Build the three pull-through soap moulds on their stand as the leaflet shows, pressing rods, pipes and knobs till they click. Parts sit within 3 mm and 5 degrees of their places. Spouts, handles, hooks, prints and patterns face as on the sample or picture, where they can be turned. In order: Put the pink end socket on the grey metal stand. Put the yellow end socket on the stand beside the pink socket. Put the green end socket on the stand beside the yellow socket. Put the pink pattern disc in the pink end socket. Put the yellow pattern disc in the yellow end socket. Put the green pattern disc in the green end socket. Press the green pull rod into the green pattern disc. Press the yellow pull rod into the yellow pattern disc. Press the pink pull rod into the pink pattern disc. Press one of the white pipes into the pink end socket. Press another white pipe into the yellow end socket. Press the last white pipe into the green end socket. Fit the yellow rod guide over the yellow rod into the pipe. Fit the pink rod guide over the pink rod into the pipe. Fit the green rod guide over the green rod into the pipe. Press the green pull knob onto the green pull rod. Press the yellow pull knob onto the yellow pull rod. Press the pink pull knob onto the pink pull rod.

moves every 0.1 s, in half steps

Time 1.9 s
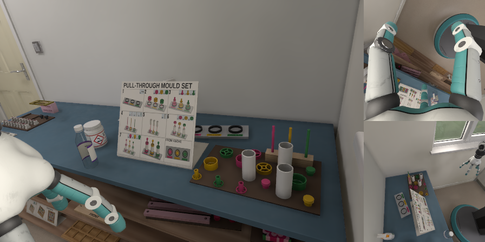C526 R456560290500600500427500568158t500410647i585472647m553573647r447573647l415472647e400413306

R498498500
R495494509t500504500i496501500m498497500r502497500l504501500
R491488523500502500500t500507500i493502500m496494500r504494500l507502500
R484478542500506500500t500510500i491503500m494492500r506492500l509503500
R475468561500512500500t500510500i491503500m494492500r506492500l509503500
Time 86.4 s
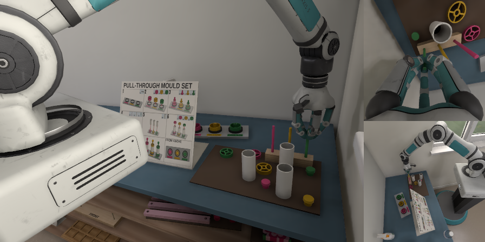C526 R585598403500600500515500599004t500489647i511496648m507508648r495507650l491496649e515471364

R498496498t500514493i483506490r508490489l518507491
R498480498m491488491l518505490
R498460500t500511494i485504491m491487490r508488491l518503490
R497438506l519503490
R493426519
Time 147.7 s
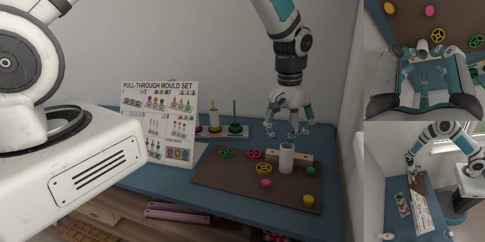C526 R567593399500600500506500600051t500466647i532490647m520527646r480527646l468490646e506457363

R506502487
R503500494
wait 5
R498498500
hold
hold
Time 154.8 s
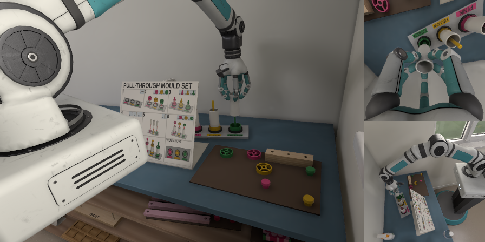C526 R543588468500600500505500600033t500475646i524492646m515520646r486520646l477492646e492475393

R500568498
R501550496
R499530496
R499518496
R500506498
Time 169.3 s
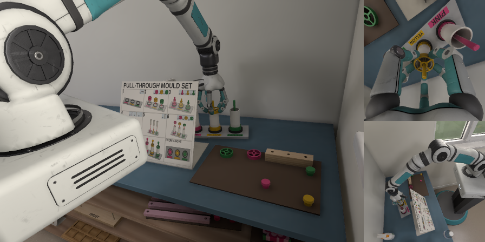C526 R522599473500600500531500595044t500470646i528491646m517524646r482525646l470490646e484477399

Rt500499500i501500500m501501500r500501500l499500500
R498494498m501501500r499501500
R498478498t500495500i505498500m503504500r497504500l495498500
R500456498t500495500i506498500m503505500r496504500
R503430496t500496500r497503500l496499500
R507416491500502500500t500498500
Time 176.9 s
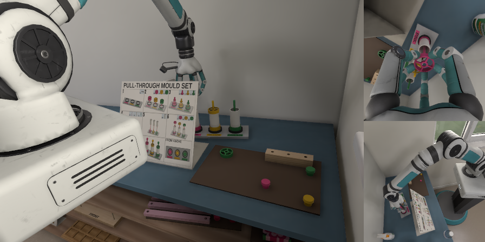C526 R501582478500600500570500571041t500471646i527491646m517523646r483524646l472491646e472464397

R499504496
hold
hold
hold
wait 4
R500512498
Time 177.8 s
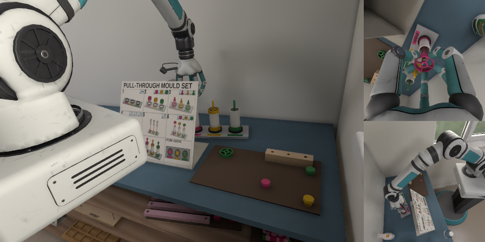C526 R501583478500600500570500571041t500471646i527491646m517523646r483524646l472491646e472464397

R500528498
R500532498
R500524498
R500516498
R500510498m493491495l510505496
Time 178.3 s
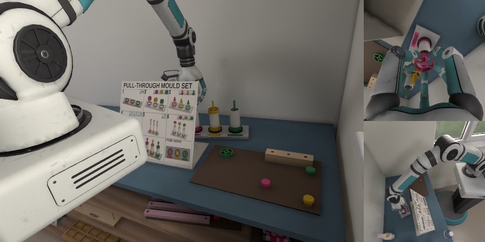C526 R501590478500600500570500571041t500471646i527491646m517523646r483524646l472491646e472468399

hold
R500498498
hold
hold
R500514498
R500532498
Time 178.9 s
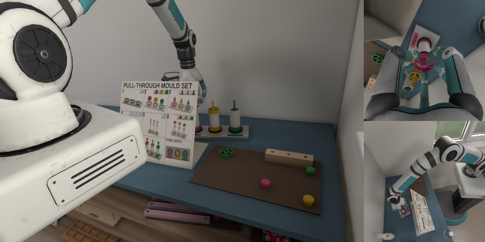C526 R501593478500600500570500571041t500471646i527491646m516523646r483524646l472491646e473470400

R500536498
R501528496
R499520496
R498512498
R500504498
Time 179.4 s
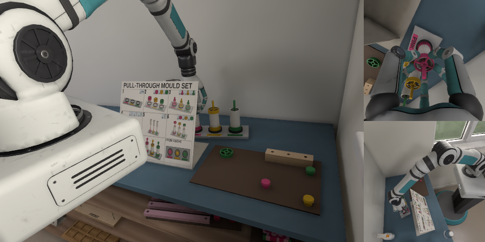C526 R501599478500600500570500571041t500471646i527491645m516523646r483524646l472491646e473474402

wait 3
R500498498t500503499i496501499m496495498r503495498l505502498
Rt500499500i499500500m500499500r500499500l501500500
Ri501500500m500501500r500501500l499500500
Rm500501500r500501500
Rt500499500i501500500m500501500r499501500l499500500
R500494498i501500500m501501500r499501500l499500500
R500480498t500495500i505498500m503504500r497504500l495499500
R500460498t500495500i505498500m504505500r497504500
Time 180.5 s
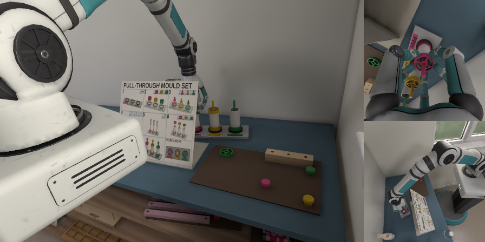C526 R501598478500600500570500571048t500468646i530490646m518525646r481526646l469490646e473473402

R501434496i505499500l496499500
R505418495
R528422488500496500500t500499500r499501500
R553442481500492502500
R579472473500486502500
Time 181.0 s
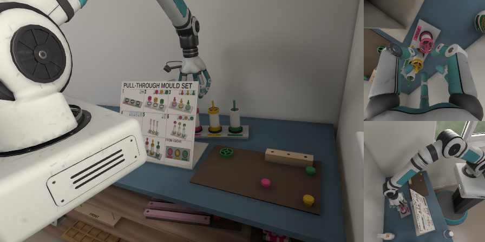C526 R507580476500600500568500573057t500464646i534489646m521529646r479530646l465489646e474464396

R594494465500480500500
R597506458498474500500
R592506451498472500500
R587506442500472498500
R579508433502470498500
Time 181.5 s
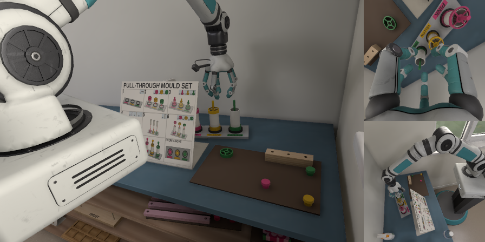C526 R532581465500600500549500587057t500463646i535489646m522530646r479530646l465489646e486465390

R560520422500470500500
R536536416500472500500
R510552419500476500500
R487564423500478498500
R470570429500480498500
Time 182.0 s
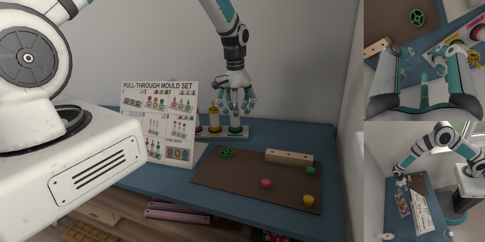C526 R540593444500600500526500597057t500463646i535489646m522530646r479530646l465489646e492462384

R459568433500484500500
R456566441498486500500
R457560451500488500500
R465544465500492500500
R475528476500496500500
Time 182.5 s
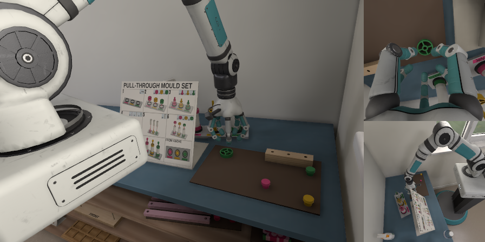C526 R529609430500600500513500599057t500463646i535489646m522530646r479530646l465489646e493463384

R486516486500498500500
R491508491
hold
R498500498
hold
R500498498
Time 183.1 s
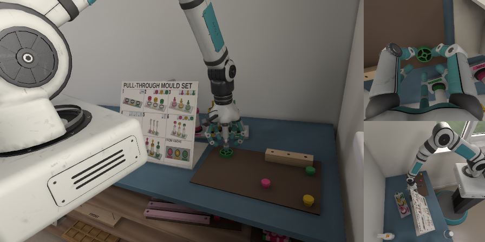C526 R527612428500600500512500599057t500463646i535489646m522530646r479530646l465489646e493464385

R500500498
R500518498
R500538498
R500542498
R500534498
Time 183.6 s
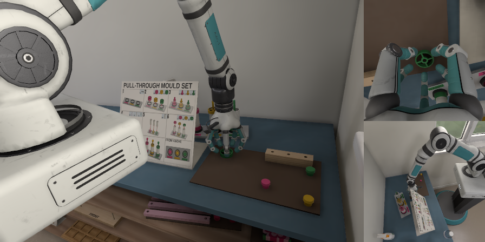C526 R527620428500600500512500599057t500463646i535489646m522530646r479530646l465489646e494469387

R501522496
R500512498
R500504498
hold
hold
Rt500503500i498500500m498497500r502497500l503501500
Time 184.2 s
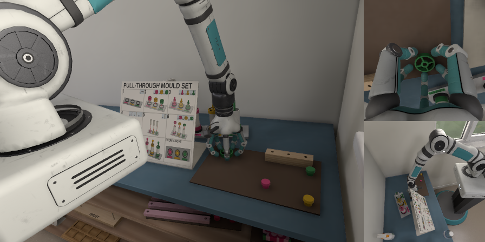C526 R527623428500600500512500599057t500464646i535489646m521529646r479530646l465489646e495471388

Rt500506500i495501500m496495500r504494500l504501500
Rt500509500i492503500m497496500r502496500l504501500
Rt500504500i497501500m497496500r503496500l505501500
Rt500504500i496501500m497496500r503496500l504501500
Rt500499500i496501500m500499500l504501500
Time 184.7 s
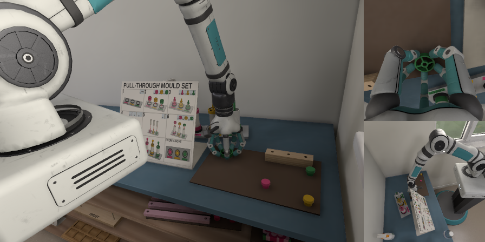C526 R527623428500600500512500599044t500471647i529490646m518525647r482524647l471491647e495471388

Rt500502499i498501499m498497499r502498499l502501499
Rt500506497i494502497m495494496r504494496l506502497
Rt500509496i489504495m492490494r507491494l510503495
Rm493490495r507491495
R500490498
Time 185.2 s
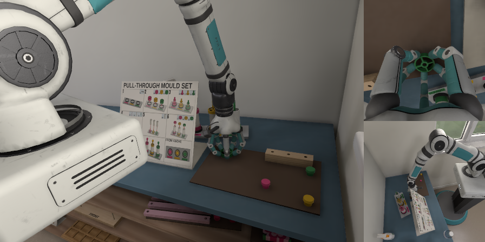C526 R527623428500600500512500599041t500472646i527491646m517523646r483523646l473491646e495471388

R500472500
R504450511500498500500
R512432528
R518420543500496500500
R521416552500494500500
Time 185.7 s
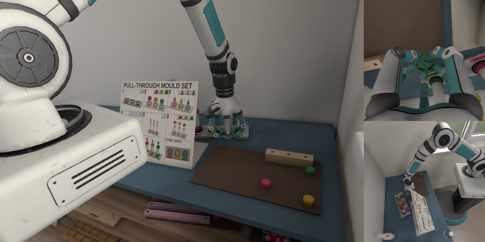C526 R530606435500600500510500600041t500472646i527491646m517523646r483523646l473491645e492464386

R522414554500494502500
R524412556500494502500
R524412556500494500500
R522414554500494500500
R522418556500492500500
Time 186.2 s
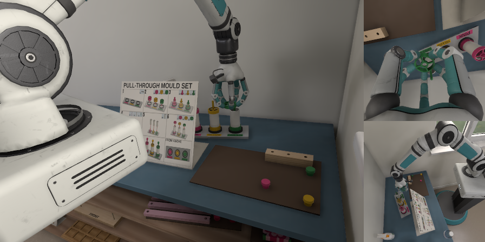C526 R536583451500600499504501600041t500472646i527491646m517523646r483523646l473491645e489459385

R526424560502492500500
R527454563502494500500
R527496563500494500500
R521524552
R512532528m492492496r508492496
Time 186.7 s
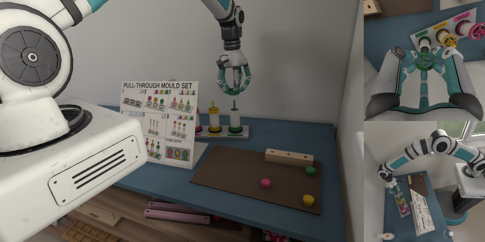C526 R542579467499600499499501600041t500472645i527491646m518523646r482523646l474490645e491470391

R505526509
R502516500
R500508498
R500502498m491493496
hold
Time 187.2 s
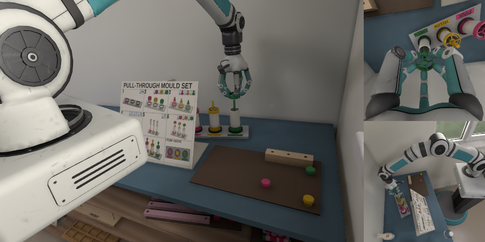C526 R543582468500600500499500600041t500473645i527491646m518523646r482523646l473490645e492474392

hold
R500512498500502500500
R500524498498504502500i490503496r510492495
R499528496
R499522496
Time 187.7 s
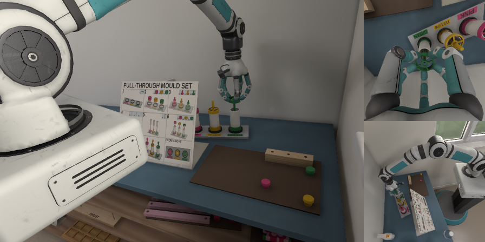C526 R543588468499600498501502600041t500473645i527491646m518523646r482523646l473491645e492477394

R500514498
R500510498
hold
hold
Rm490493495r510493495l508504497
hold
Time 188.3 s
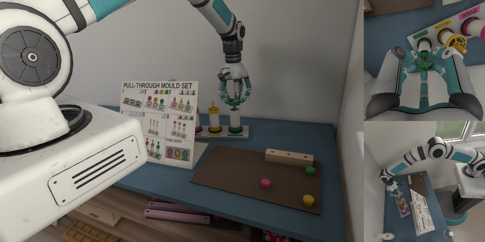C526 R543590468499600498501502600041t500473645i527491646m518523646r482523646l473491645e493479394

R501500496
R501514496
R501530496
R500534498
R500530498
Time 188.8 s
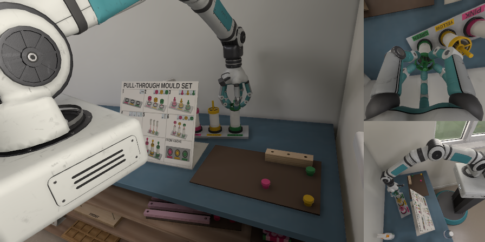C526 R543595468499600498501502600041t500473645i527491646m517523646r482523646l473491646e493482395

R498520498
R499512496
hold
R500502498
hold
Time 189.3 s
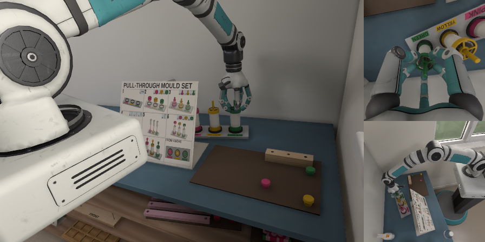C526 R543598468499600498501502600041t500473645i527491646m517524646r482524646l473491646e494484396

hold
R499500496t500504499i492502497m492494497r508494497l506503498
R499498496t500501499i497501499m497498499r503498499l502501499
Rt500499500i501500500m500501500r500501500l499500500
hold
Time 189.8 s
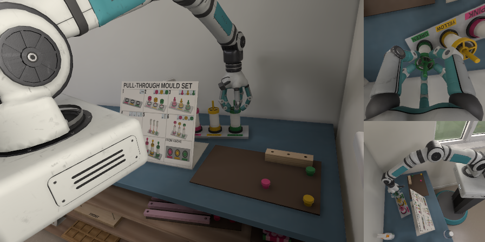C526 R543598468499600498501502600044t500472645i528491646m518525647r481525647l472491646e494484396

R500498498t500499500i501500500m500501500r500501500l499500500
R500494498t500499500i501499500m500501500r500501500
R500480498t500497500i503499500m501502500r498502500l497499500
R500460498t500496500m502503499r498503499l496499500
R501434496500502500500i503499500
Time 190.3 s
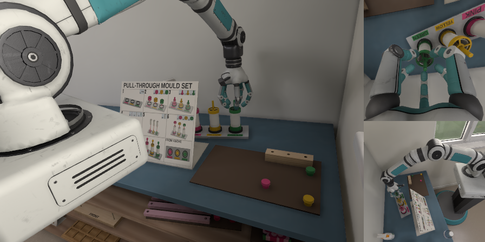C526 R543593468499600498501502600050t500468645i531490646m520527646r480527646l469490646e493481395

R504418488t500497500i503499500m501502500r499502500l497499500
R515426468t500497501l498499501
R526450443500502500500i502499501
R537488425500504500500
R543518415500506500500
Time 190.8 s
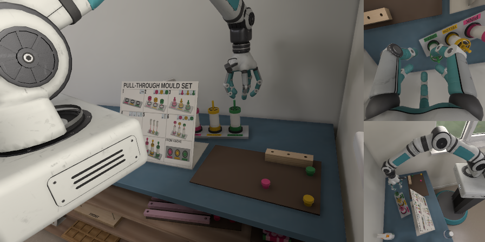C526 R549581455499600499503501600055t500465646i534489647m521529646r479528646l466489647e494468387

R545534410500508500500
R545536410500508500500
R545534410500508500500
R545534410500508500500
R544536409500508498500
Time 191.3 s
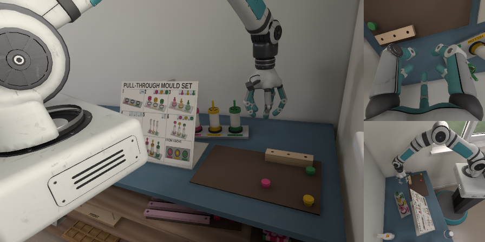C526 R562591431499600499511501599055t500465646i534489647m521529646r479529646l466489647e502465378

R544536409500508498500
R545536412500508500500
R545536412500508500500
R543536411500508498500
R541534411500508498500
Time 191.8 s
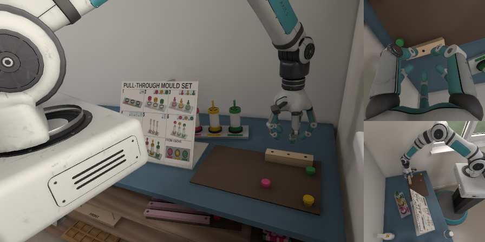C526 R574601406500600500519500598055t500465646i534489647m521529646r479529646l466489647e511468368

R541534415500506498500
R539530425500504500500
R528522444500504500500
R518514462
R509506477
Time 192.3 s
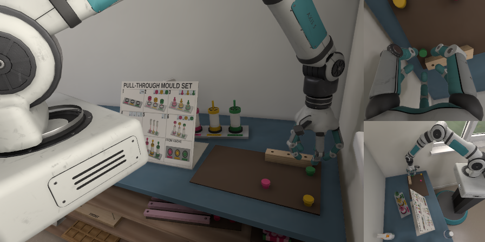C526 R582608391499600500522500598055t500465646i534489647m521529646r479529646l466489647e518472360

R504502486
R501500494
hold
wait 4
R498500500
R498500502
